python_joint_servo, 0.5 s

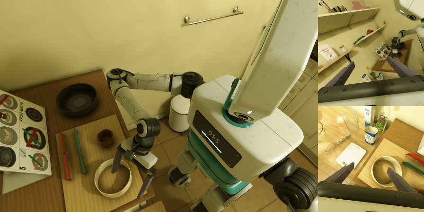R joints 89 39 -80 129 -112 88 70, 442 -85 127, 47 16 -87, 32 -95 0, 128. L joints 8 58 71 119 -49 90 -33, 286 341 444, 62 -78 -7, -73 -54 -42, 128. Torso joints 377. Base. Camera 474 151 845, -36 -52 -77, -85 53 3
right.servo_j([1.557, 0.687, -1.400, 2.254, -1.962, 1.531, 1.227])
right.gripper.move(0.128)
left.servo_j([0.142, 1.021, 1.235, 2.073, -0.850, 1.563, -0.567])
left.gripper.move(0.128)
torso.move(0.377)
base.move(0.000, 0.000, 0.000)

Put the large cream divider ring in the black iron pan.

right.servo_j([1.448, 0.709, -1.474, 2.213, -2.112, 1.441, 1.189])
right.gripper.move(0.088)
